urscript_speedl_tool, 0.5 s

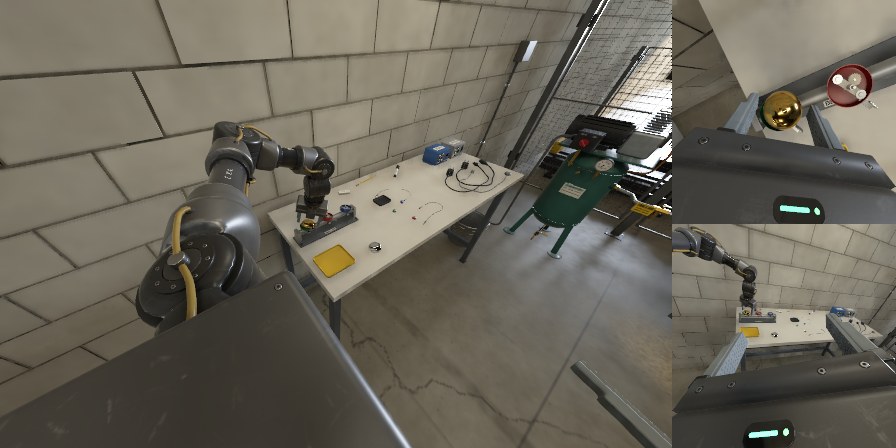R 321 255 92, -30 7 95, 87 -40 30, 110. L -108 576 680, -22 94 26, 97 23 -2, 68. Camera 661, 0 66 75, 100 0 0

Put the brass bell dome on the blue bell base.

speedl(in_tool([0.000, 0.000, 0.000, 0.00, 0.00, 0.00]), a=5) # right
rq_move(0) # right
speedl(in_tool([-0.004, 0.001, 0.004, 0.00, 0.00, 0.00]), a=5) # left
rq_move(141) # left
